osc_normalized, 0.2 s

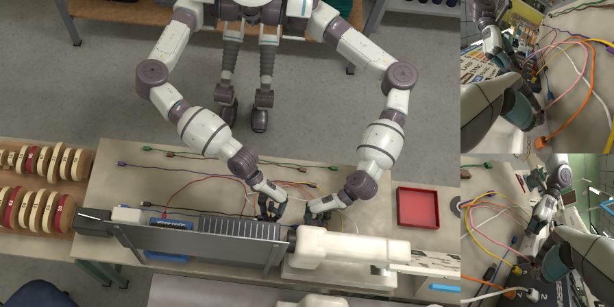R 942 172 127, 58 2 -81, 8 99 8, 2, tips 20 42 153, 25 73 155, 9 56 78. L 939 335 57, 57 -7 -82, -10 98 -16, 2, tips 22 -41 154, 24 -71 155, 9 -56 79. Base. Camera 1466 73 1757, -42 -4 -91, -13 99 1

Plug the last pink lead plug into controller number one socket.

[0.028, 0.002, -0.003, 0.000, 0.000, 0.000, 1.00, 0.000, 0.000, 0.000, 0.000, 0.000, 0.000, 0.000, 0.000, 0.000, 0.030, 0.004, -0.004, 0.000, 0.000, 0.000, 1.00, 0.000, 0.000, 0.000, 0.000, 0.000, 0.000, 0.000, 0.000, 0.000, 0.000, 0.000, 0.000]
